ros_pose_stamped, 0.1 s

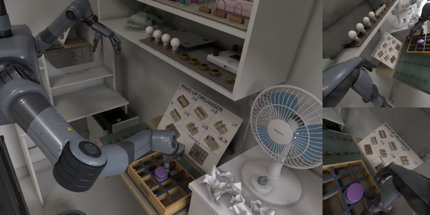R 556 -244 923, 4 -4 -100, 77 63 1, 64, tips 17 7 124, 27 87 125, 6 87 125, -13 40 66. L 429 302 1214, 0 0 -100, -92 39 0, 96, tips 17 13 122, 29 -106 123, 6 -107 125, -18 -107 121. Base. Camera 178 -911 1669, 36 76 -54, 92 -39 6
right_pose: {position: {x: 0.5563, y: -0.2435, z: 0.9225}, orientation: {x: 0.427, y: 0.904, z: -0.008, w: 0.024}}
right_gripper: {position: 0.0640}
right_thumb: {thumb_x: 0.0166, thumb_y: 0.0065, thumb_z: 0.1237}
right_index: {index_x: 0.0272, index_y: 0.0871, index_z: 0.1246}
right_middle: {middle_x: 0.0056, middle_y: 0.0870, middle_z: 0.1247}
right_ring: {ring_x: -0.0131, ring_y: 0.0405, ring_z: 0.0660}
left_pose: {position: {x: 0.4288, y: 0.3018, z: 1.2139}, orientation: {x: 0.553, y: -0.833, z: 0.000, w: 0.001}}
left_gripper: {position: 0.0960}
left_thumb: {thumb_x: 0.0169, thumb_y: 0.0127, thumb_z: 0.1219}
left_index: {index_x: 0.0291, index_y: -0.1060, index_z: 0.1235}
left_middle: {middle_x: 0.0056, middle_y: -0.1069, middle_z: 0.1246}
left_ring: {ring_x: -0.0180, ring_y: -0.1070, ring_z: 0.1210}
base: {forward: 0.0000, left: 0.0000, turn_left: 0.000}

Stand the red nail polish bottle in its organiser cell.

right_pose: {position: {x: 0.6021, y: -0.2655, z: 0.9233}, orientation: {x: 0.458, y: 0.886, z: -0.027, w: 0.058}}
right_gripper: {position: 0.0636}
right_thumb: {thumb_x: 0.0170, thumb_y: 0.0066, thumb_z: 0.1237}
right_index: {index_x: 0.0273, index_y: 0.0870, index_z: 0.1246}
right_middle: {middle_x: 0.0056, middle_y: 0.0876, middle_z: 0.1247}
right_ring: {ring_x: -0.0133, ring_y: 0.0404, ring_z: 0.0665}
left_pose: {position: {x: 0.4299, y: 0.3018, z: 1.2134}, orientation: {x: 0.553, y: -0.833, z: 0.000, w: 0.002}}
